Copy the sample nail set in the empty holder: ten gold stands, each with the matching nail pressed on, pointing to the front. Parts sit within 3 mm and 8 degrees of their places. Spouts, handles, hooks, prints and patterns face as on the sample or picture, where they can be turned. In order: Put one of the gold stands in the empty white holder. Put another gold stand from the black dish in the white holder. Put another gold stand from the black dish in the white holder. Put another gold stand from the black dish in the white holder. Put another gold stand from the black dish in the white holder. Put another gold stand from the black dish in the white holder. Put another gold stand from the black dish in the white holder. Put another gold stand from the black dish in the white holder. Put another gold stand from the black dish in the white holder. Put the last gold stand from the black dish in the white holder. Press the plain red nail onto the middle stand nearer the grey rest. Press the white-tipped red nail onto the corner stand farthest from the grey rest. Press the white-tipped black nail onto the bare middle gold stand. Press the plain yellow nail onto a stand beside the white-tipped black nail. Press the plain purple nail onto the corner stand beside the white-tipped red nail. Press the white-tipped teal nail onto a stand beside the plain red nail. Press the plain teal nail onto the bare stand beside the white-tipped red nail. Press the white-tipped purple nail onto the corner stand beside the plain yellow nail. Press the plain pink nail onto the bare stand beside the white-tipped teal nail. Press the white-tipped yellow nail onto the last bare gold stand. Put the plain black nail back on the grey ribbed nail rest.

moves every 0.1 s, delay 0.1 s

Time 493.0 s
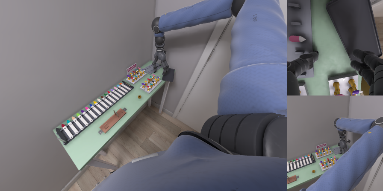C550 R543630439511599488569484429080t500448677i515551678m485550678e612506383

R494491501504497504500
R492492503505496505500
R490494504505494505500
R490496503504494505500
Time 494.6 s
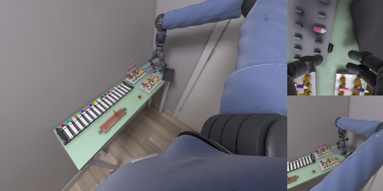C550 R534627443495600499581503442049t500466664i515538669m485537668e620506379

R491500500501495505500t500497500i500497493m500497493
R491499501501495505500t500497497i500498493m500498494e507513500
R492500500501496504500t500501495i500500497e508518501
R493502500501497503500t500503496i500501500m500501500e507516501
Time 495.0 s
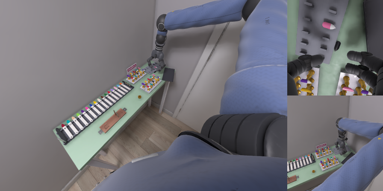C550 R531627443490599500584509447048t500463661i515534661m485534661e623511379

R494504500501497503500t500504501i500496499m500496498
R495505500501498503500t500499501i500499500m500500499
R497508499t500501500i500498499m500499499
R499509499500499501500t500499498i500501500m500501501
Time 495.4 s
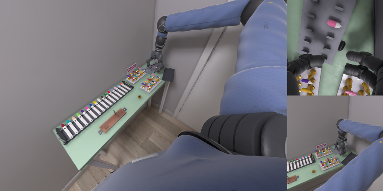C550 R529630444486599500585512449045t500465660i515532660m485533659e624514379

R499509499t500500498
R500508498e501513503
R500505498
hold
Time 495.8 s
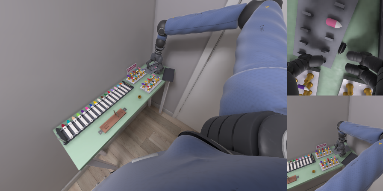C550 R529635444486599500586512450046t500465659i515533660m485533660e624518380

hold
hold
hold
R499502499
R498505499
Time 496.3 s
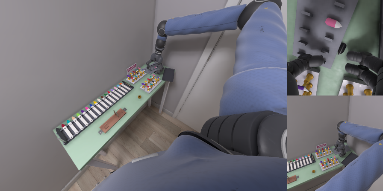C550 R528636444486599500586512450046t500465659i515533660m485533660e624518380

R498504499
R499502499501501500500
hold
R500498498500500500500
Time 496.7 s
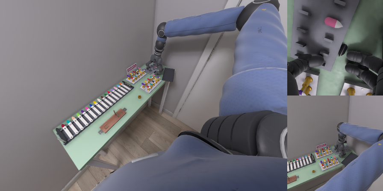C550 R528637444486599501585513449046t500465659i515533660m485533660e624519380

hold
hold
R499499499
hold
R500499499
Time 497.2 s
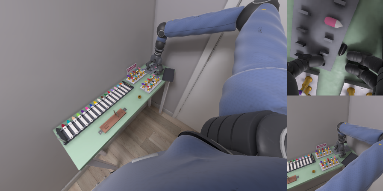C550 R528637444486599500585512450046t500465659i515533660m485533660e624519381

R500499499
R500500499
hold
R499498499
hold
Ri500501500
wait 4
R498498499
R498498500
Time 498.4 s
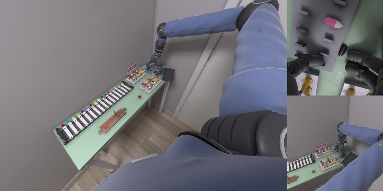C550 R528637444486599500585512450046t500465659i515534660m485533660e624519381

R497498501
hold
R499498500
hold
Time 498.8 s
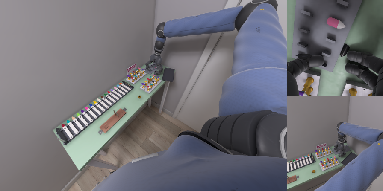C550 R527637445486599500585512450046t500465659i515534660m485533660e623519381

R499497499
R499496499
R499496499
R499497499
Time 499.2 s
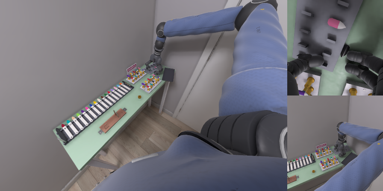C550 R527637445486599500585512450046t500465659i515534660m485533660e623519381

R499497499
R499496499
R499496500
hold
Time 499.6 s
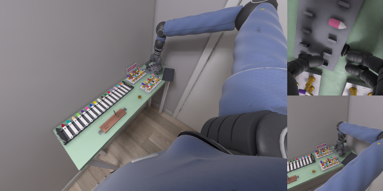C550 R527636445486599500585513450046t500465659i515534660m485533660e623518381

R499498499
hold
hold
R501498497
R503499495500499499500
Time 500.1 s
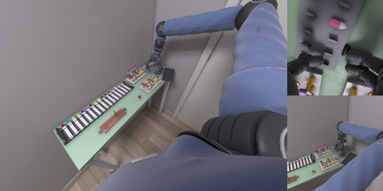C550 R527636445486599500586512450046t500465659i515534660m485533660e623518381

R503500495
R501501496
R500502498
R500501499
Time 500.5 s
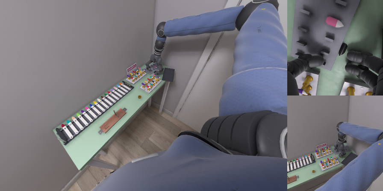C550 R528637444486599500586512450046t500465659i515534660m485533660e623519381

R499500500
R498499500
R498498500
R498498500
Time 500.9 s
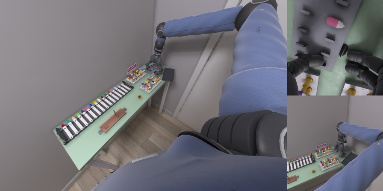C550 R528637444487599500586512450046t500465659i515534660m485533660e623519381

R498498500
hold
R499497499
hold
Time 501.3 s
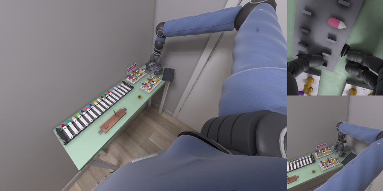C550 R527637445487599500586512450046t500465659i515534660m485533660e622519381

R500497499
R500497499
R499497499
R499497499
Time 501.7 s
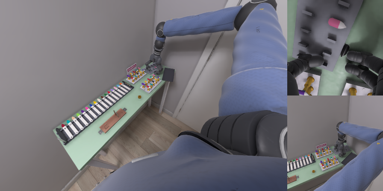C550 R527637445487599500586512450046t500465659i515534660m485533660e622519381

R499496499
R499496500
hold
R499497499
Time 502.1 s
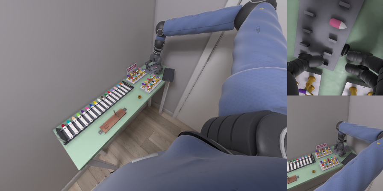C550 R527636445487599500586512450046t500465659i515534660m485533660e622518382

R499497499
hold
hold
R501499497
R502499496
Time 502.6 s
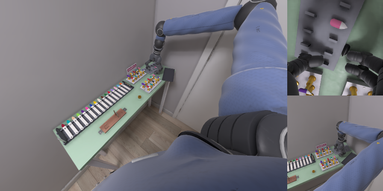C550 R527636445487599500586512450046t500465659i515534660m485533660e622518381

R503500496
R502502496
R500502497
R499501499
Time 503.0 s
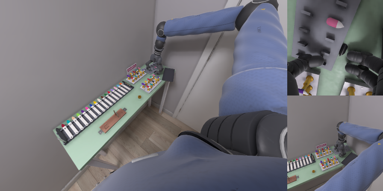C550 R528637444486599500586512450046t500465659i515534660m485533660e623519381

R498500500
R498499500
R498498500
R499498500
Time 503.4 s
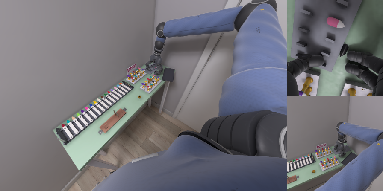C550 R527637444487599500586512450046t500465659i515534660m485533660e622519381

R499498500
hold
R499498499
hold
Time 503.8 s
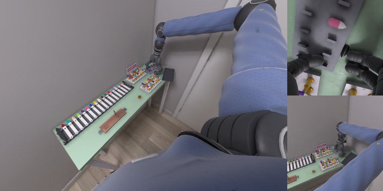C550 R527637445487599500586512450046t500465659i515534660m485533660e622519382

hold
hold
hold
R500498498
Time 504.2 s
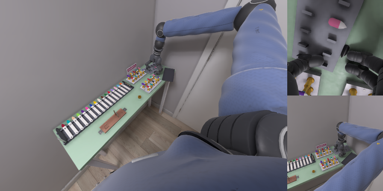C550 R527637445487599500586512450046t500465659i515534660m485533660e622519382

R501497497
R502495497501500501500
R502492499501500502500
R501491503502500503500
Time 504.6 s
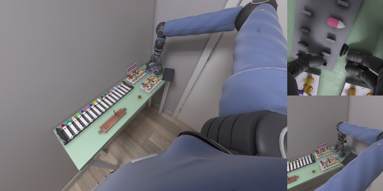C550 R528636444486599501586513450046t500465659i515534660m485533660e625519380

R499492508502500504500
R498496511502500503500
R497498513502500502500e495501503
R495500511
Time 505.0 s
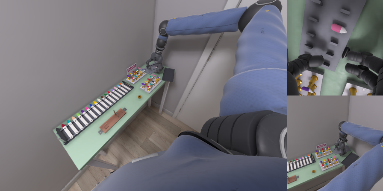C550 R527634449481598503585518451046t500465659i515534660m485533660e625520380

R495499508
R495499505
R496498503
R496498502
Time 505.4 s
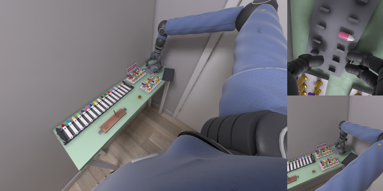C550 R525635453481598504585519451046t500465659i515534660m485533660e623519381

R497498501
R498499500
R498499500
hold
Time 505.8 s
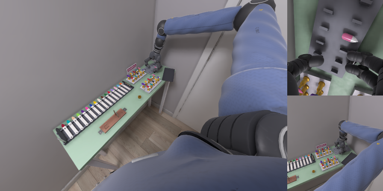C550 R524635453480598504585519451046t500465659i515534660m485533660e622519382

Ri500499500
R501498497
R503497494
R505497490
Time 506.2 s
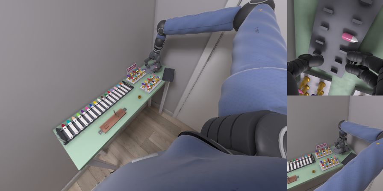C550 R525634453480598504585519451046t500465658i515533660m485533660e623519381

R506497487
R505497485499500499500
R504498484498500498500
R503499486498500497500
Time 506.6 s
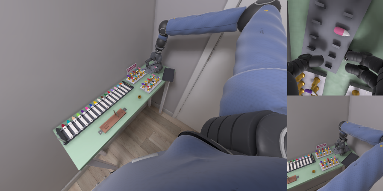C550 R527634448481598503585518451046t500465658i515533660m485533660e626520379

R502500488498500496500
R501500493
hold
hold
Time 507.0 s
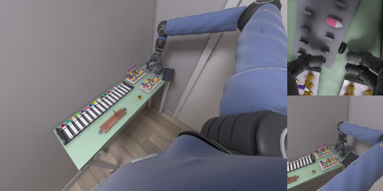C550 R528635444485599501586513450046t500465658i515533660m485533660e625519380

hold
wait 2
R499498498
hold
R499498499
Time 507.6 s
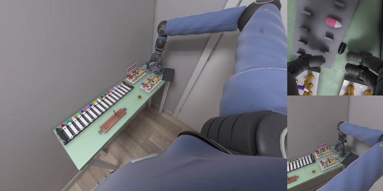C550 R528635444485599501586513450046t500465658i515533660m485533660e625519380

hold
hold
R498501499500500499500e494499503
R498504499499500499500e493500504
R498504500e494502504
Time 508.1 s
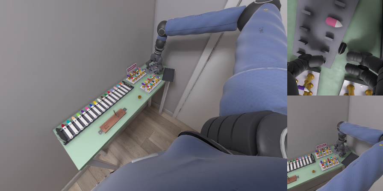C550 R528635444486599501586513450046t500465658i515533660m485533660e623518381

R499503500
R498501499
R498500499
R498499500
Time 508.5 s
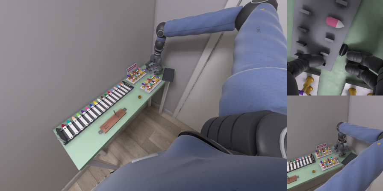C550 R527637444486599500586512450046t500465658i515533660m485533660e622519381

R498498501
R498498501
R498498500
R499497499
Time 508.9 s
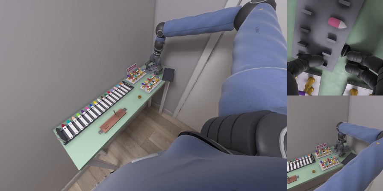C550 R526637445486599500586512450046t500465658i515533660m485533660e622519382

hold
R500496499
R499496499
hold
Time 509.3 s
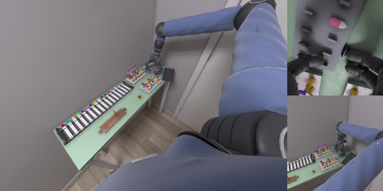C550 R526637445486599500586512450046t500465658i515533660m485533660e622519382

R499497499
R499496500
R498496500
hold
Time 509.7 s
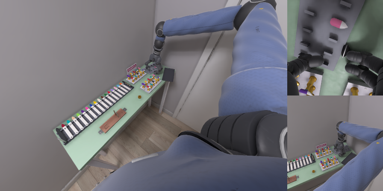C550 R526636446486599500586512450046t500465658i515533660m485533660e621518382

hold
R500498499
hold
hold
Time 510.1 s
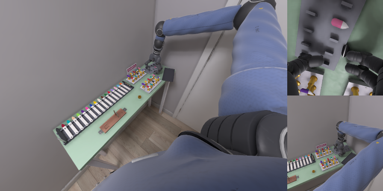C550 R526636446486599500586512450046t500465658i515533660m485533660e621518382

hold
hold
hold
hold
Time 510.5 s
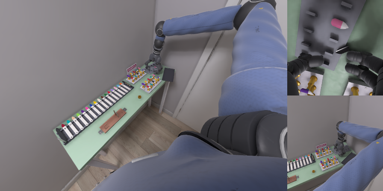C550 R526636446486599500586512450046t500465658i515533660m485533660e621518382

R500498497500502500500
R500498496
R501495496500502499500
R501490496500503498500
